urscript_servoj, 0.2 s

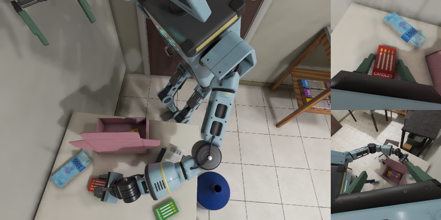R joints 143 -3 -48 39 -70 102 -33, 493 72 599, -8 70 -71, 99 13 1, 110. L joints 79 42 -60 63 -85 42 -41, 695 297 20, 55 -50 -67, -66 -75 1, 65. Torso joints 424. Base. Camera 512 504 921, -26 -36 -90, -84 55 2
servoj([2.4886, -0.0531, -0.8340, 0.6791, -1.2202, 1.7743, -0.5805]) # right
rq_move(0) # right
servoj([1.3778, 0.7325, -1.0423, 1.0983, -1.4903, 0.7272, -0.7138]) # left
rq_move(103) # left
set_torso([0.424])
set_base([0.000, 0.000, 0.0000])

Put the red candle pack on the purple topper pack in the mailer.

servoj([2.4881, -0.0525, -0.8338, 0.6804, -1.2200, 1.7740, -0.5798]) # right
servoj([1.3732, 0.7324, -1.0425, 1.0991, -1.4915, 0.7222, -0.7154]) # left
set_base([0.000, 0.000, 0.0002])
